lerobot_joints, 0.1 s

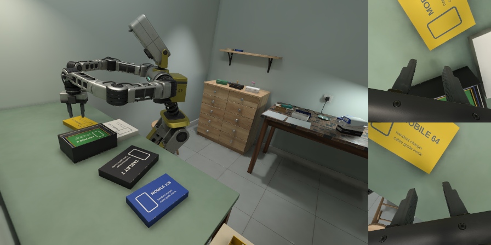R joints 96 16 -93 69 96 -91 -29, 527 -63 116, 0 0 -100, 99 -12 0, 44. L joints 89 30 -83 81 88 -97 -46, 514 144 115, 0 0 -100, -99 12 0, 44. Torso joints 336. Base. Camera 340 1134 526, -37 -83 -41, -93 36 11
{"right_j1.pos": 96.0, "right_j2.pos": 15.7, "right_j3.pos": -93.1, "right_j4.pos": 69.5, "right_j5.pos": 96.0, "right_j6.pos": -90.6, "right_j7.pos": -29.3, "right_grip.pos": 40, "left_j1.pos": 89.5, "left_j2.pos": 29.9, "left_j3.pos": -82.7, "left_j4.pos": 80.9, "left_j5.pos": 88.4, "left_j6.pos": -96.8, "left_j7.pos": -46.2, "left_grip.pos": 40, "t1.pos": 336.1, "forward.pos": 0.0, "left.pos": 0.0, "turn_left.pos": 0.0}

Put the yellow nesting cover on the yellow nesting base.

{"right_j1.pos": 96.0, "right_j2.pos": 15.7, "right_j3.pos": -93.1, "right_j4.pos": 69.5, "right_j5.pos": 96.0, "right_j6.pos": -90.6, "right_j7.pos": -29.3, "right_grip.pos": 40, "left_j1.pos": 89.5, "left_j2.pos": 29.9, "left_j3.pos": -82.7, "left_j4.pos": 81.0, "left_j5.pos": 88.4, "left_j6.pos": -96.8, "left_j7.pos": -46.4, "left_grip.pos": 40, "t1.pos": 336.1, "forward.pos": 0.0, "left.pos": 0.0, "turn_left.pos": 0.0}
